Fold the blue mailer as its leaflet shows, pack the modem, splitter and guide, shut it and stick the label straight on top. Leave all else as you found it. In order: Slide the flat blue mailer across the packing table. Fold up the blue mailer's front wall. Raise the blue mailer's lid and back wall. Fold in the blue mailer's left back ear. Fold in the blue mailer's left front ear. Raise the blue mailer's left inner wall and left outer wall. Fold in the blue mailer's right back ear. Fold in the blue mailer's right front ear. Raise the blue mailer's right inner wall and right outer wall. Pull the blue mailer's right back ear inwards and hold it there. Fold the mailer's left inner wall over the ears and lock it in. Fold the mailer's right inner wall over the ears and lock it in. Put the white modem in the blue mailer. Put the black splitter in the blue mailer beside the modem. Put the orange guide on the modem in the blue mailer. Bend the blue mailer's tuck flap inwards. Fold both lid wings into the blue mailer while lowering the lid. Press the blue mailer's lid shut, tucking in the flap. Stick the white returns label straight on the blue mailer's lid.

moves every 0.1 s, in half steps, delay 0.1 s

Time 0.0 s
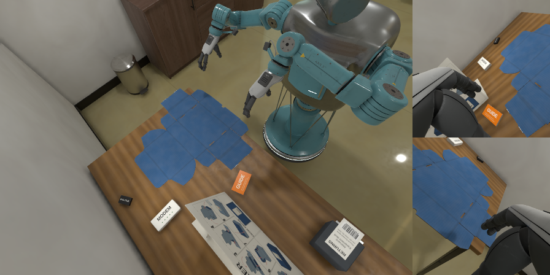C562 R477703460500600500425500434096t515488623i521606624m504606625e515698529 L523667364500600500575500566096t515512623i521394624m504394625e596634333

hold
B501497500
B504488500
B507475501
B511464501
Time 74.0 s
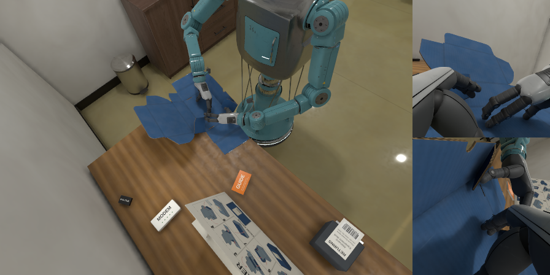C562 R460740418466591475555498416096t515488623i521604625m504606625e451687518 L479731401445546570584528547096t515512622i521394624m504394625e592708400

Lt500496502
Lt501495502
Ri501504498
Lt500499500
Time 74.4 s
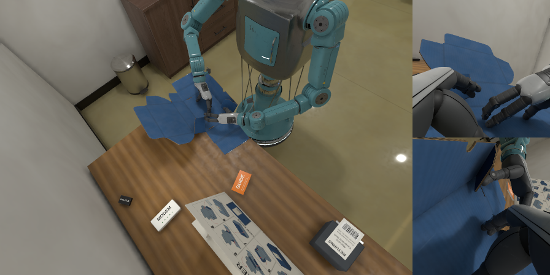C562 R460740417466591475555497416096t515488623i521603625m504606625e451687518 L479731401445546570584528547096t515507624i521394624m504393625e592708400

Lt500501499
Ri501504498 Lt500502499
Ri501505498
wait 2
Rt511515504
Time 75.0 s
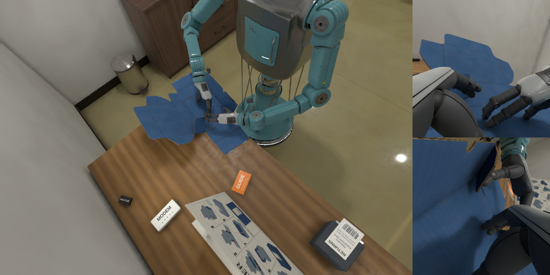C562 R460740418466591475555498416096t515489623i521605624m504606625e451687518 L479731401445546570584528547096t516506623i521394624m504393625e592708400

hold
Rt510514503i501505497
Ri501505497 Lt501501500m500499501
Ri501506497
Ri501506497
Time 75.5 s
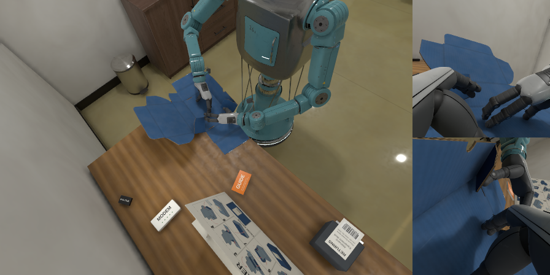C562 R460740418466591475555498416096t515489623i521605624m504606625e451687518 L479731401445546570584528547096t516506623i521394624m504393625e592708400

Rt511514504i501506497 L501500496t500496502i500502500m500502499
Ri501506497 L518500466t499488502i500507501m500508499
Rt511513503i501506497 L540500429t499486501i500511501m500512500
L550498410498500499500t499491500i500514501m500512500
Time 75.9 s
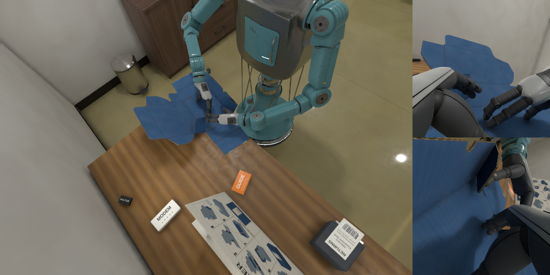C562 R460740418466591476555498416096t515489623i521607624m504606625e451687518 L480731399445546570584528547090t516501625i521398625m504397625e593708399

L544496413495502495500t500496499i500512500m500512500
L529496426487506491500t500500499i500504500m500510500
L515496440480510489500t500500499i500504500m500505500
L503496451475514486500t500496500i500503500m500501500
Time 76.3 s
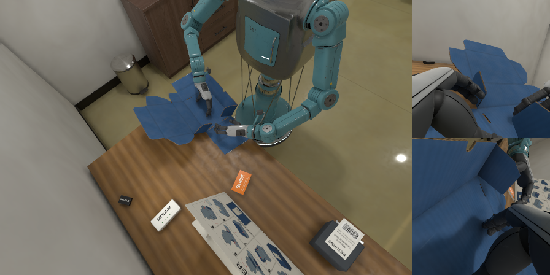C562 R460740417466591476555498416096t515488623i522608623m504606625e451687518 L489730381448551569585527544065t515492625i521412625m504412625e597704391

L497496459470514481500t501481498i500513499m500505499
L494496462467514480500t500499500i500500499m500501500e483462447
Ri500504497 L492496465468516482500t500506500i500497500e478462452
Rt510513503i500504497 L492496465470516481500
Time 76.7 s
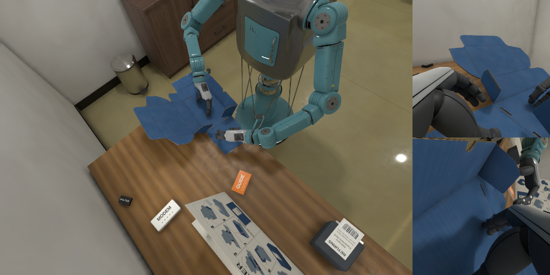C562 R460740417466591476555498416096t515488623i522608623m504606625e451687518 L490730372462570561592524530049t516482624i521420625m504416625e593697381

Ri500503498 L492496465470516481500
Ri500503498 L492498465468516482500
Ri500503498 L492498465468514482500
L491498469470512481500
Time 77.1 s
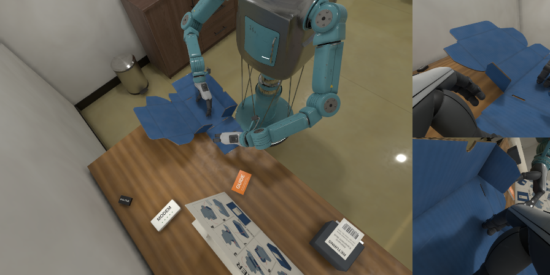C562 R460740417466591476555498416096t515488623i521608623m504606625e451687518 L489730364479586546598517514062t515492624i521415625m504415626e587689373

L491500474470510481500
L488504480471506479500
L488508487473500478500
Rt510513503 L486510495475492478500
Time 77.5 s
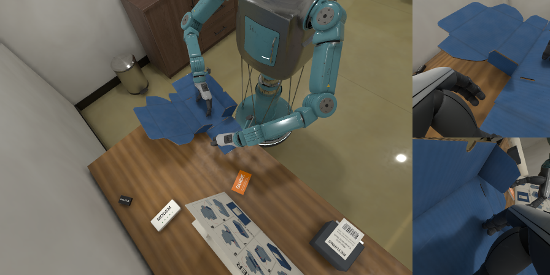C562 R460740417466591476555498416096t515488623i521608623m504606625e451687518 L488730357495596527600504504062t515492624i521414625m504415626e581684369

L485514504477484477500
L484518511477480477500
L485520513480480479500
L488526508486486485500
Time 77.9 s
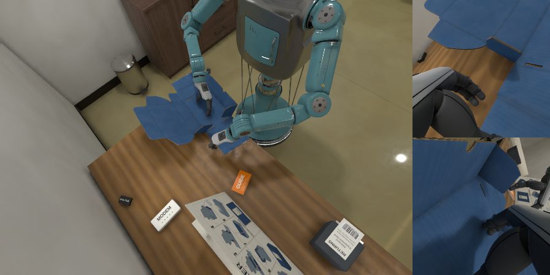C562 R460740417466591476555498416096t515488623i521608623m504606625e451687518 L486733357510599510598489514062t515492624i521414625m504415626e575683369

Rt511512503i501504498 L495534504492492492500
L511530509
Rt511511503 L524514518
Rt510510503 L536510523499500498500
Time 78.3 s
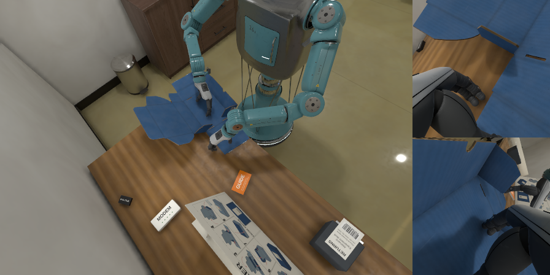C562 R460740417466591476555498416096t515488623i521608623m504606625e451687518 L485738359516599504596484523063t515492624i521414625m504415625e572684371

Rt510509502 L540510524
L540510526i501504500
L540508526i501505501
L531492514502508506500i501506501
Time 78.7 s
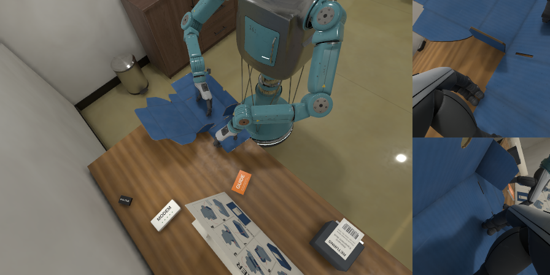C562 R460740417466591476555498416096t516486622i522608623m504606625e451687518 L492738363515599502596485523064t515492624i520411625m504414626e581686371

Rt509510503 L521470500499516519500i502506501
Rt508510502 L517458493498520530500i501505500
Rt507509502i500503498 L522466498498520532500i500502500
Ri500503498 L530480504503520532500i500499500e579478493
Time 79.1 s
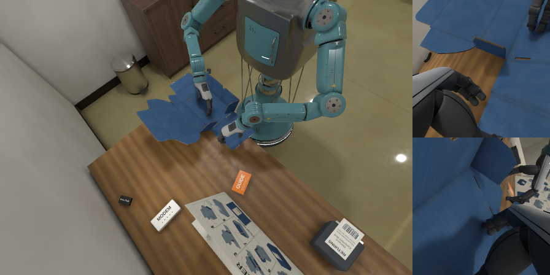C562 R460740417466591476555498416096t517485622i522608623m504606625e451687518 L497733364502600500599498515062t515492624i522417626m504414626e592685369

Rt506509502i500503498 L536490509505520532500i500498500
Rt506508502i500503498 L539498512505520532500
Rt505507501i500503498 L539498514505520534500
Ri500503498 L539498512505518532500
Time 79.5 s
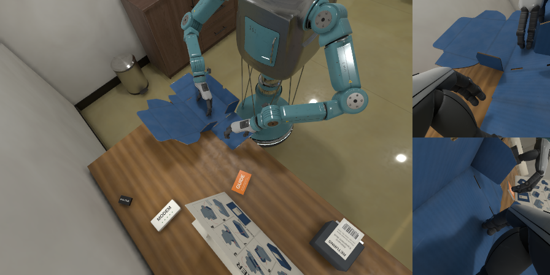C562 R460740418466591476554498416096t517486622i521608623m504606625e451687518 L504729366479598503598521500062t515492624i521416626m504414626e608680368

Rt504507501 L536498509504516530500e548482510
Rt504506501 L532500510506516529500e543512530
Ri500504498 L532500510504518530500e540542553
Rt503506501 L534498511505520532500e533556568
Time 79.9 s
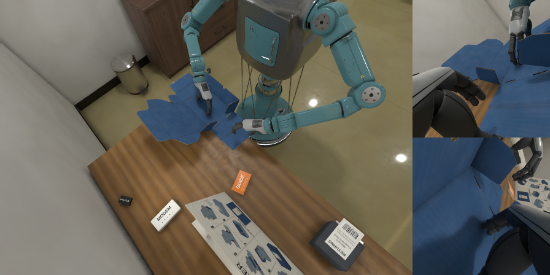C562 R460740418466591476554498416096t516486622i521608623m504606625e451687518 L511728369458590510590543490063t515492624i522415626m504414626e620677371

Rt503507501 L537498513505520534500
L537500513503520534500
L536500511503518534500
Ri501503498 L529498509504514528500
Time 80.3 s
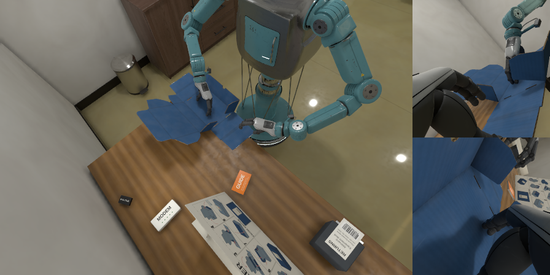C562 R460740418466591476554498416096t516486621i521608623m504606625e451687518 L519727372440577520575563480063t515492624i522415626m504414626e625688385

Ri501503498 L514500505502508514500
Ri501503498
hold
hold
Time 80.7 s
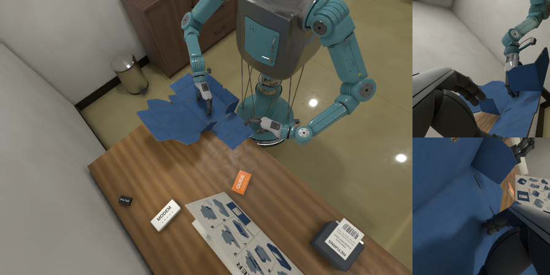C562 R460740418466591476554498416096t516486621i521608623m504606625e451687518 L522727374432569525564573476063t515492624i522415626m504414626e625692390

hold
hold
hold
L498502499
hold
hold
hold
hold
Ri501503498
Ri501503498
Ri501503498
Ri501503498
Ri501503498
Ri501503498
Ri501503498
Rt504508502i501503498
hold
hold
Ri500504498
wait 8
Rt504508502 L491522496500502500500
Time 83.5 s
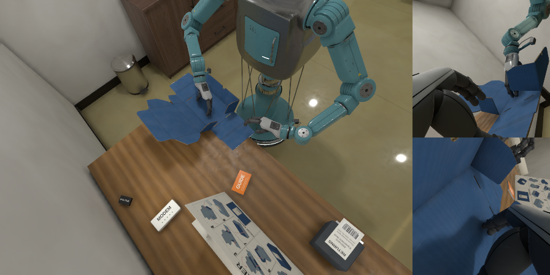C562 R460740418466591476554498416096t516485621i521608623m504606625e451687518 L522727374432569525565572476063t515492624i522415626m504414626e625692390

L484544494500504500500
L479552491500504500500
L478546494
Ri501504498 L474528509499502498500
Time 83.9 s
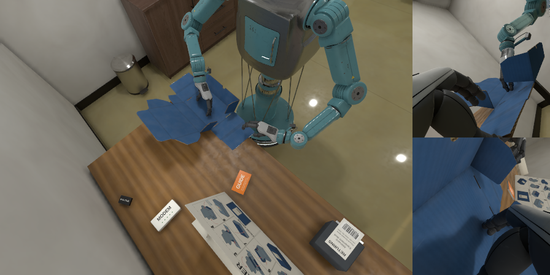C562 R460740418466591476554498416096t516485621i521608623m504606625e451687518 L519735373433569527564573474063t515492624i522415626m504414626e619696390

L470504521
L478478518e505494495
L486456510e517484487
L490442509e523480485
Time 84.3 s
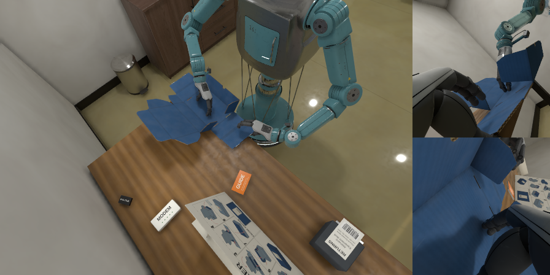C562 R460740418466591476554498416096t516485621i521608623m504606625e451687518 L514734376433569527564572474063t515493624i522415626m504414626e616698391

L487436514t500499500e522478483
L481434520e516478481
L471434524t500498501e507480479
L465440530e500484479
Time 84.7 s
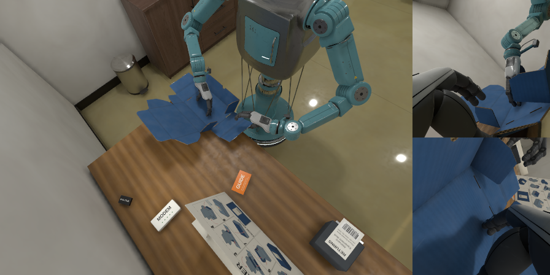C562 R460740418466591476554498416096t516485621i521608623m504606625e451687518 L511720380434570527564572474064t515493624i522415626m504414626e620693387

L463446537e494488479
L459456547t500497500e488490480
L456464550
L452474553t501497500
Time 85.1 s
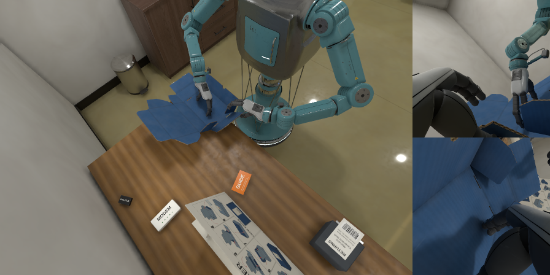C562 R460740418466591476554498416096t516485621i521608623m504606625e451687518 L504709388434570527564572474063t514492625i522415626m504414626e619690382

L451484555t501497500
L453496555t501498500
L456506552t501498499
L459510547t501499499e462508492
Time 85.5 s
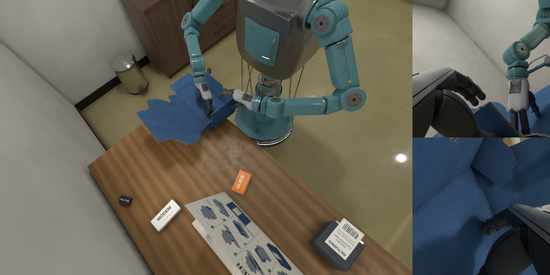C562 R460740418466591476554498416096t516485621i521608623m504606625e451687518 L494707400433569527564572474061t515490625i522415626m504414626e612690378

L470508533e471502491
L508500485t501501500e510494499
L549492439t501501500e550490509
L570494414t501502501e564488515
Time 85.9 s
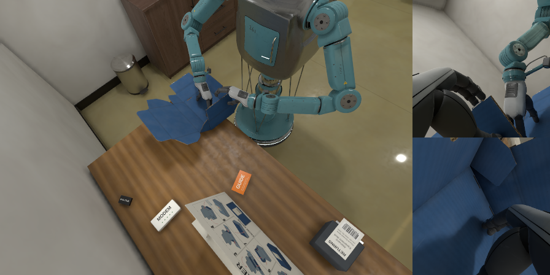C562 R460740418466591476554498416096t516486621i521608623m504606625e451687518 L492707402433569527564572474061t515490624i522415626m504414626e608690377

L566498417e556488516
L541500445e532490510
L514502477
Lt499500500
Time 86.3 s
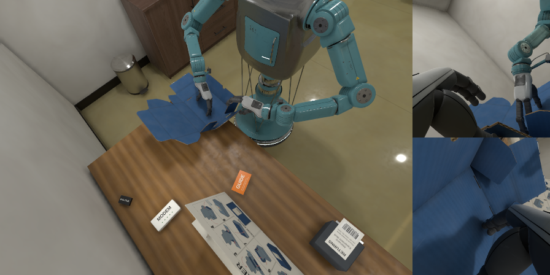C562 R460740418466591476554498416096t516486621i521608623m504606625e451687518 L504706388433569527564572474063t516492625i522415626m504414626e619688380

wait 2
Ri500504498
hold
R499516498e521524509
Ri500503498e541542512
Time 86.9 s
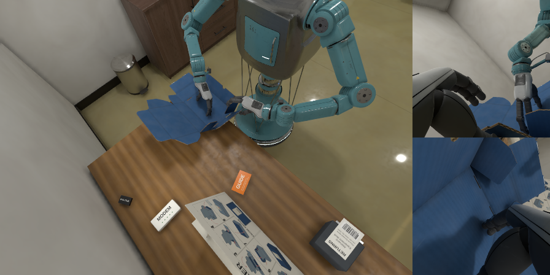C562 R460740418466591476554498416096t516486622i521608623m504606625e451687518 L504706388433569527564572474063t515492625i522415626m504414626e619688380

Ri500503498e549548511
Re552546508
Re555544505
Re558542501
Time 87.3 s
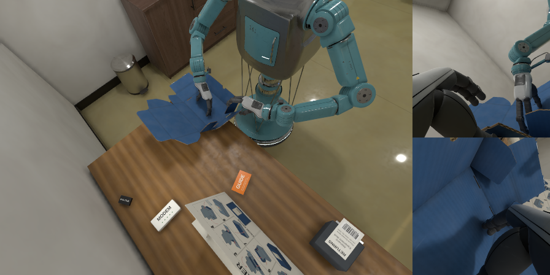C562 R460740418466591476554498416096t516486622i521607623m504606625e460696519 L504706388433569527564572474063t515492625i522415626m504414626e619688380

Re556538499
hold
hold
hold
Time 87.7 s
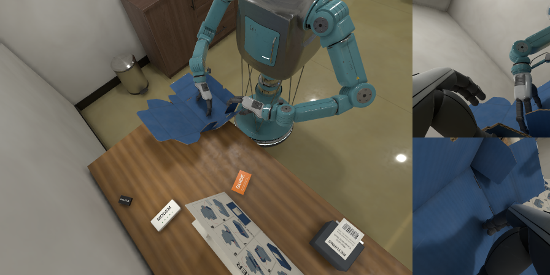C562 R460740418466591476554498416096t516486622i521607623m504606625e469703518 L504706388433569527564572474063t515492625i522415626m504414626e619688380

Ri501504497
Le497518518
Le491536534
Le487544543
Le484544546
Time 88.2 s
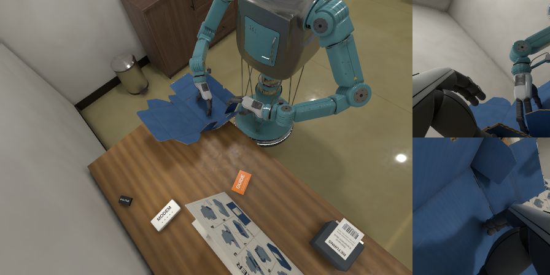C562 R461740418466591476554498416096t516486622i521608623m504606625e469703518 L504706388433569527564572474063t515492625i522415626m504414626e619691383

Le481538543
hold
L498502499
hold
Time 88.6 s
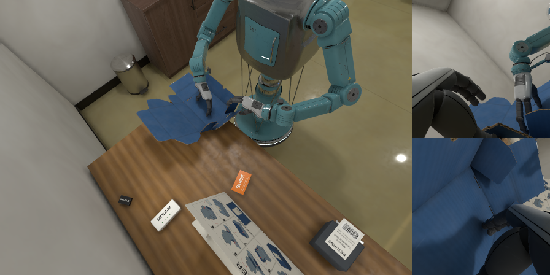C562 R460740418466591476554498416096t516486622i521608623m504606625e469703518 L504706388433569527564572474063t515492625i522415626m504414626e615698391

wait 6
R499470504495490495500 L513500480499502496500t500505500i500494500m500495500
R501424510494486493500 L529500461498504492500t500511500i500488500m500489500
R506394521489494489500t499500501i500501500 L532496458495504491500t500515500i500484500m500485500
R513396534487508483500t497496500i500499500e491490534 L526494466495506491500t501515498i500485498m500484499
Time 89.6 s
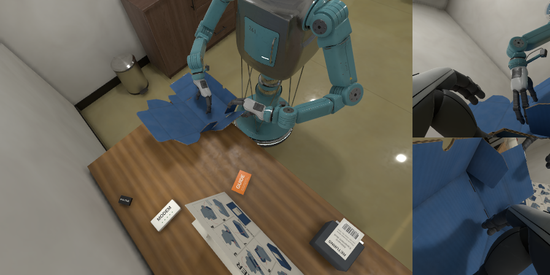C562 R460732419469591474558496419096t519492623i521608623m504606625e466701519 L507706384436571528566570472073t515497625i522409626m504409626e617696389

R514408542488518478500t496496500i500498501e502498539 L514488475494508487500
R509420541488522478500e507498540 L504484484492508486500m500495500
R499442540489524476500e509500541 L496482493491508484500
R489462536489524476500 L491480498491508484500t500501500
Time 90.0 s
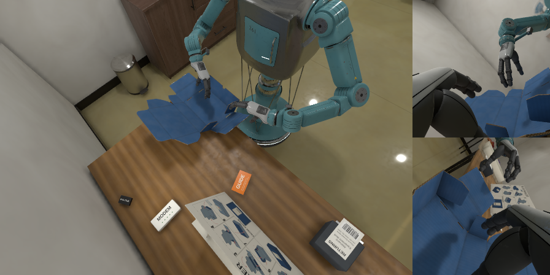C562 R463712426478592468547481414096t515488623i521607624m504606625e465699527 L510704379443578527570563466096t515511623i522394624m504394625e617691382

R478480533491526474500 L488480501491508484500
R471492529493526473500 L484480502491508484500
R469498529494526472500 L481482507491508484500
R469500529494528472500 L478484512490508486500
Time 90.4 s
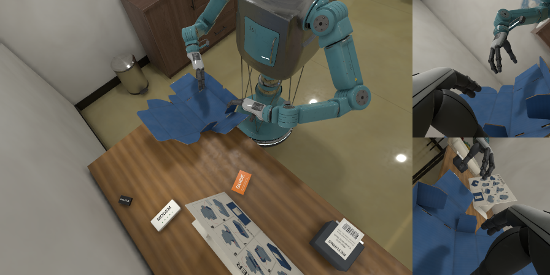C562 R460707433490593464526468409096t515488623i521606624m504606625e468699536 L508700379455586525574552458096t515513623i522394624m504394626e613686375

R469500529493528473500 L476488517490508488500
R469500529493526473500 L471492523492508488500
R467500530493526473500 L466496528492508488500
R467498530493528475500 L463500531492508488500
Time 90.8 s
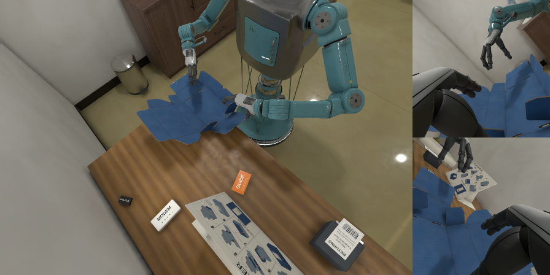C562 R454706440501592460500460408096t515488623i521606624m504606625e473700543 L504698382465591522576541450096t515512623i522394624m504394626e604683370

R469498531493528475500 L460502536490510488500
R471498529493526473500e531508514 L459504538491510490500
R469500529493526473500 L455506541493508489500
R469500529493528473500 L455506541493508489500
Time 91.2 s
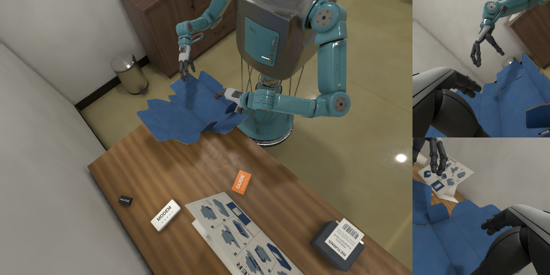C562 R447706446510588454474458413096t515488623i521606624m504606625e478701548 L496698389475595518576531443096t515512623i522394624m504394626e591683368

R469500531494528472500 L455506541491508490500
R471500531494526472500 L457508539491508490500
R470502525493526473500 L459512538492508492500
R468506519493526473500 L462516533493508491500
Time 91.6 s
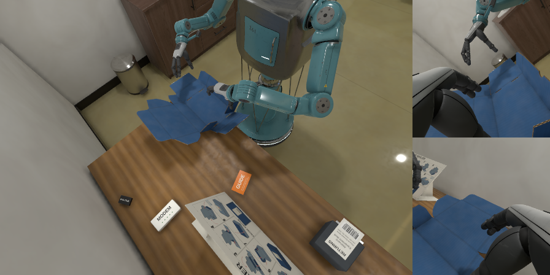C562 R441705452518583447449462423096t515488623i521606624m504606625e484702550 L487700398483598513574521437096t515512623i522394624m504394626e577683369

R468512511497526474500 L465522530493506491500
R466518503499526473500 L466526526494506493500
R465522493498526471500 L467530522492506494500
R463528485498526471500 L470534519494506493500
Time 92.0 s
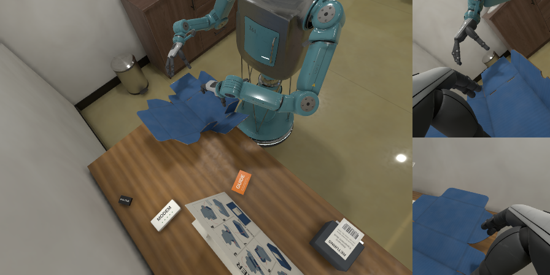C562 R434707455523577440428472436096t515488623i521606624m504606625e486704548 L479704404490599509572513432096t515512623i522394624m504394626e565683372

R463532477500526471500 L475540515494504493500
R462534473500526471500 L478546510495504495500
R463536471501526473500 L479550508495504497500
R463536471503526472500 L481554505495504497500
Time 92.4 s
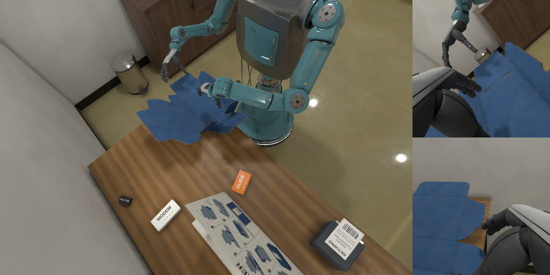C562 R426714450528570435413489452096t515488623i521606624m504606625e485707539 L473713407495600505570507429096t515512623i522394624m504394626e558683376

R463540473501524473500 L480556503497504497500
R466550474502520477500 L482556503497504497500
R475570476500514485500 L482556503495504497500
R483582478500508494500 L484552502495504497500
